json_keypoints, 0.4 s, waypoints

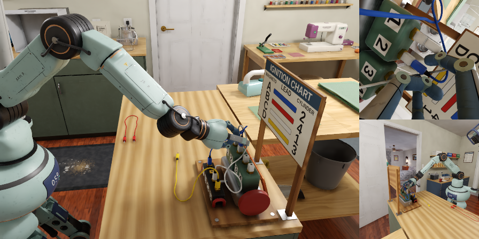R 731 -147 1037, 86 19 -47, 47 7 88, 33, tips 0 28 103, 22 5 140, -21 7 141. Base. Camera 452 -806 1514, 11 86 -50, 99 -13 -1
{"arm": {"points": [627.5, -170.2, 1093.4, 718.7, -149.2, 1013.7, 743.4, -145.7, 1060.6], "thumb": [0.0, 28.2, 102.8], "index": [22.2, 5.3, 140.4], "middle": [-21.4, 7.5, 141.0]}, "base": [0.0, 0.0, 0.000]}

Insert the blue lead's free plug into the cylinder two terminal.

{"arm": {"points": [627.4, -170.2, 1093.3, 719.9, -149.0, 1016.2, 741.9, -145.9, 1057.8], "thumb": [0.0, 28.5, 102.6], "index": [16.4, 7.9, 145.6], "middle": [-16.4, 8.6, 146.1]}, "base": [0.0, 0.1, 0.000]}
